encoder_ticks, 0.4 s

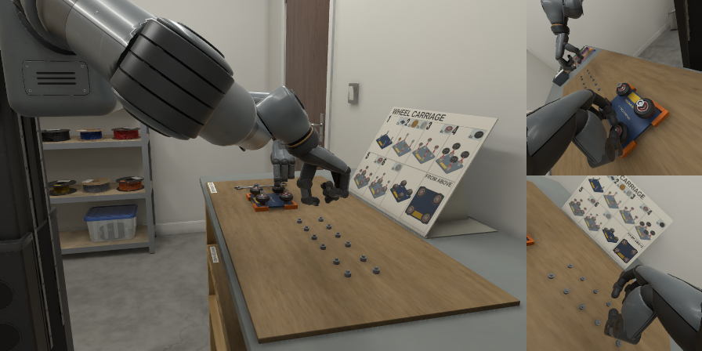R joints 38 60 -70 124 20 -63 73, 510 -109 998, 0 0 -100, 98 19 0, 8, tips 17 29 108, 25 64 109, 6 43 75, -13 40 66. L joints 25 57 -34 96 95 -73 -73, 501 240 947, 0 0 -100, 11 99 0, 1, tips 17 -33 107, 25 -57 110, 6 -45 64, -14 -42 57. Torso joints 810. Base. Camera 243 -835 1243, 19 95 -23, 98 -19 0
2485,2735,1256,3454,2276,1330,2876,8,17,29,108,25,64,109,6,43,75,-13,40,66,2329,2691,1658,3138,3132,1215,1220,1,17,-33,107,25,-57,110,6,-45,64,-14,-42,57,810,0,0,2048

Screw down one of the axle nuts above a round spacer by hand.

2485,2735,1257,3453,2278,1332,2875,9,17,28,108,25,64,109,6,43,75,-13,40,67,2375,2664,1637,3086,3152,1140,1117,0,18,-42,103,24,-48,104,6,-44,64,-13,-42,57,810,0,0,2048
